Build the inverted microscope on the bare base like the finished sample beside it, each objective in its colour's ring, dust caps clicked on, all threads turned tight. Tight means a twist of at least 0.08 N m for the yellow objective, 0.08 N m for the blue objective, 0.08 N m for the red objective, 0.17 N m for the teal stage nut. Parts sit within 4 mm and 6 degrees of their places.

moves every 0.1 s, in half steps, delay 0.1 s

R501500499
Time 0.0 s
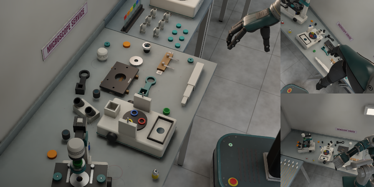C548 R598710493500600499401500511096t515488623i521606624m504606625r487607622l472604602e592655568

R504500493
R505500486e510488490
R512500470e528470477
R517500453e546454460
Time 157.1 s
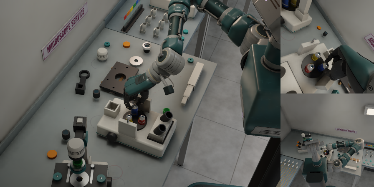C548 R508770480496600500401496489005t507533623i517561625m506545570r490541562l479541556e556703562

Ri499505500
Rt502497500
hold
Rt499500500
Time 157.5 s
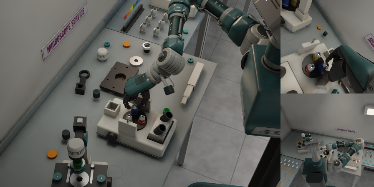C548 R509770480496600500401496490014t516527624i515567625m506545570r490541562l479541556e555703562

hold
Rt499500501m500499504r500500502l500499501
Rr500499503l500500502
Rt500497500i500503500r500499503l500500502
R501490499t500496500i500503500m500500502r500500502l500500502
R503480497
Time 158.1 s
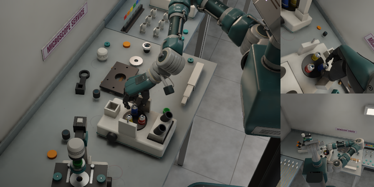C548 R509770480496600500401496490015t515526624i515568625m506543573r490540565l478540558e555703562

R503460497r500500501l500499501
R503446497
R501448499
R501462499
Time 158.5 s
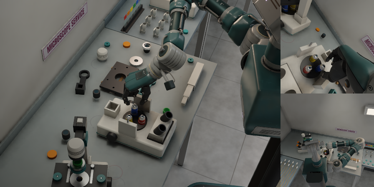C548 R509763480496600500401496490019t515523624i515570625m506543575r490540566l478539559e557699562

R501480499
hold
R503498497
hold
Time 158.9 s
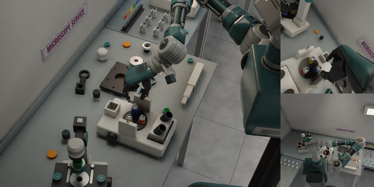C548 R509758480496600500401496490019t515523624i515570625m506543575r490540566l478539560e558697563

hold
Rt500498500i500504501m500500502
Rt500488502i500515502m499503517r500499509l501500502
Rt500476501i501525501m497522540r499507535l502497519
Rt500471498i503524499m497545545r496538552l498517543
Rt500478497i506520497m499553529r498563541l493552543
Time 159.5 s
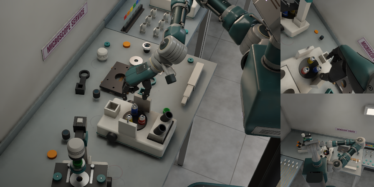C548 R509758480496600500401496490042t515510626i515586627m505548597r490538581l480537566e558697562

Rm500540509r499550519l490561521
Rt500495499m501521500r500530501l496540500
Rr500512498l500518493
R501498499t500501501i500499501m500498500r500503498l501494502
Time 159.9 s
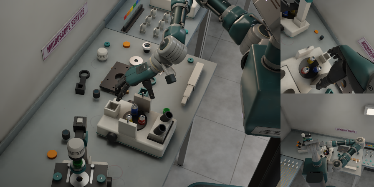C548 R509758480496600500401496490096t515488623i521606624m504603625r488600623l471596607e558697562

R501492499t500507501i500493501m500491500r500493499l501494503
R500480500t500512501i500488501m500488500r500488500l500494503e507484501
R496462510t500514501i500490500m500488500r500488500l500493502
R492446523i500493499m500488500r500488500l500488501
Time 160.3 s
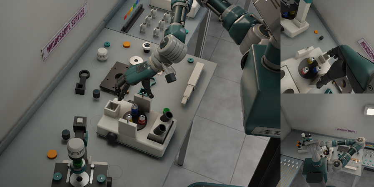C548 R509756480496600500401496490089t515494624i521597627m504597625r488597621l472593608e558696563

R483440547i500492499m500488500r500488500l500489500
R474442572500504500500t500503499i500489500m500488500r500488500l500496500
R464460590500514500500t500508500i500489500m500495500r500495500l500498500
R462480599501524499500t500511500i500495500m500495500r500496500e555506527
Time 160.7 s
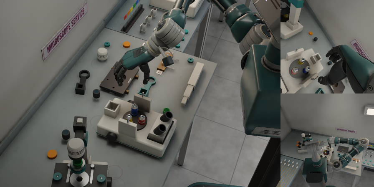C548 R505745490496600499401496491064t515504625i521585625m504581625r488581622l472580609e567692568

R460506600500528497500t500510500i500495500e546512521
R460526597500528497500t500501500
R463546594499528499500t500499500i500499500
R464556590500528500500t500502500i500499500
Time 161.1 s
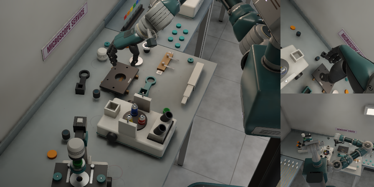C548 R497745511498600499400498509047t515515625i521577626m504576625r488578622l472579609e577695573

R468566583501528499500t500510499i500496500m500498500
R471574577501526499500t500503500i500499500m500501500
R475584567501526499500m500501500e494522500
R479588560500524500500t500497500e493520499
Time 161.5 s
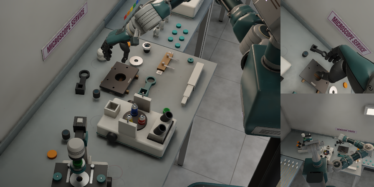C548 R490758529499600499404499527040t515520624i521575626m504575625r488577622l472579609e580701574

R484584543500518500500
R490576529500512500500
R496554513
R500536503
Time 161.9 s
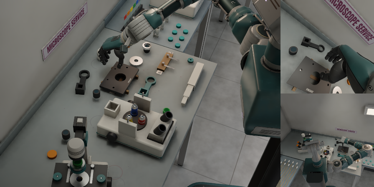C548 R487775539500600499408500540044t515517624i521576626m504577625r488577622l472579609e578705574

R501516499
hold
hold
hold
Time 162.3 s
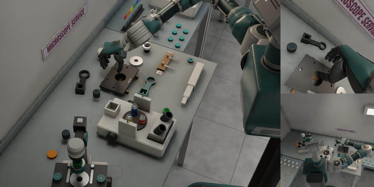C548 R487781540500600499409500540044t515517624i521576626m504577625r488577622l472579609e577707574

hold
R500508500
R501522501
R501538501
R501544501501502501500t500503500i500497500m500497500r500497500l500497500
R501538499t500504500m500499500r500495500l500495500
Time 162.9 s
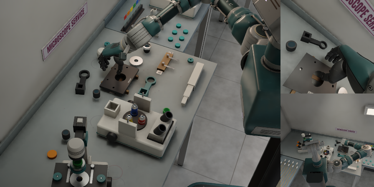C548 R487785540500600499409500540045t515517624i521576626m504577625r488577622l472579609e576708573

R501526499t501516497i500492498m500496499
R503512497t500501500i500499500m500499500e496498499
Rt501511498i500493499m500496499r500496500l500496500
Rt501514496i500492498m500495499r500495500l500496500
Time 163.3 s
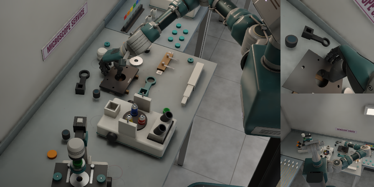C548 R487791541499600500409499541032t515525624i521570625m504573625r488573622l472574609e574710573

Rt502519495i500489498m500494499r500495500l500496500
Rt503528489i499483495m500493498r500495499
Rt503529489i499482495m500493498r500494498
Rt503531488i499480494m500491498l500497500
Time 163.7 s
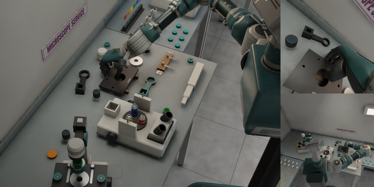C548 R487791541499600500409499541026t516528623i521569625m504570624r487570622l472570609e574710573

hold
hold
Rt503531487r501496499
R501498499
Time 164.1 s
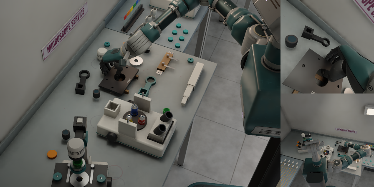C548 R487791541499600500409499541026t516528624i521569625m504569625r487569621l472567609e574710573

R501490499
R501476499
R500454494
R501432490
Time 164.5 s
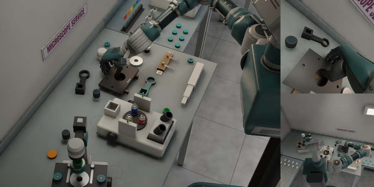C548 R487789541499600500409499541026t516528624i521569625m504569625r488568621l472567609e575709573

R506410479
R509400467
R513400452t501531487e496466496
R517406439e486466492
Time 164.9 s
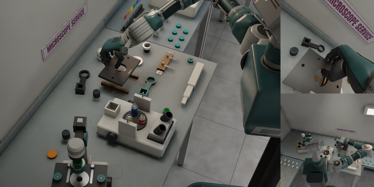C548 R488771536499600500409499541026t517528624i521569625m504569625r488568621l472567609e577705574

R519412427501498499500e480466489
R522418422e473470485
R524426416e465464478
R526432412
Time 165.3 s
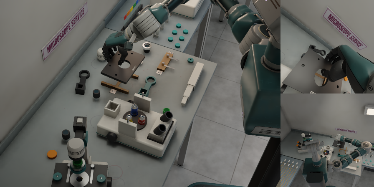C548 R491754521499600501409499541026t516528624i521569625m504569625r488568621l472567609e573698572

R527444404499498499500
R527454402
R528468397501498499500
R528484394501498499500e432470444
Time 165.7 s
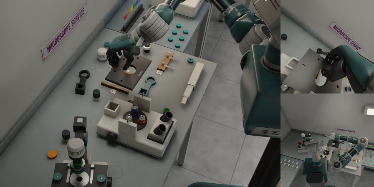C548 R496744502499600500408499540026t516528624i521569625m504569625r488568621l472567609e564691565

R524510396e429480438
R521532405e433496440
R516550427499498499500t500531487m501492497e446514449
R510552452e462520464
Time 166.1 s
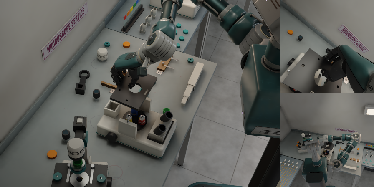C548 R500747482499600501408499539026t516528624i521569625m504569625r488568621l472567609e549687553

R506542476
R505528489
R504512496
hold
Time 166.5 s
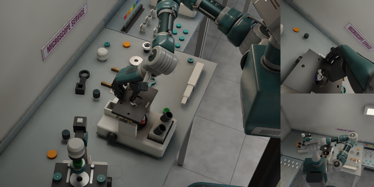C548 R501755477499600500408499538026t516528624i521568625m504569625r488568621l472567609e543691547

hold
R500498497
R498502496498500496500
R498504496496500493500
R500506497
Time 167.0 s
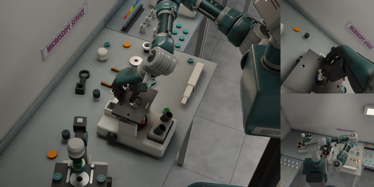C548 R501756477501600499408501538026t515528624i521568625m504569625r488568621l472567609e543691547

R501504499
R501504499
R501502499
R501504499
